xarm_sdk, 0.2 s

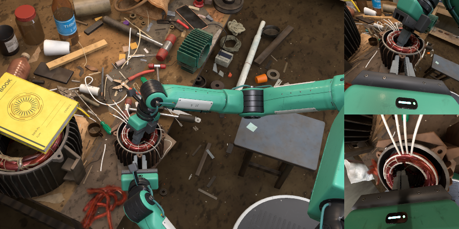R 707 53 104, 14 38 -91, -28 -87 -40, 1. L 660 117 120, 43 -81 -40, -89 -46 0, 16. Camera 342 660 1339, 20 -51 -83, -91 -41 3
right.set_servo_cartesian([707.0, 52.8, 103.5, -156.1, -0.6, -18.1])
right.set_gripper_position(8)
left.set_servo_cartesian([659.8, 117.3, 120.1, -180.0, -66.6, -62.3])
left.set_gripper_position(120)

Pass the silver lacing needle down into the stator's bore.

right.set_servo_cartesian([705.7, 52.8, 88.7, -156.3, -0.6, -18.5])
right.set_gripper_position(1)
left.set_servo_cartesian([659.7, 116.4, 118.9, -179.9, -66.4, -62.5])
left.set_gripper_position(70)
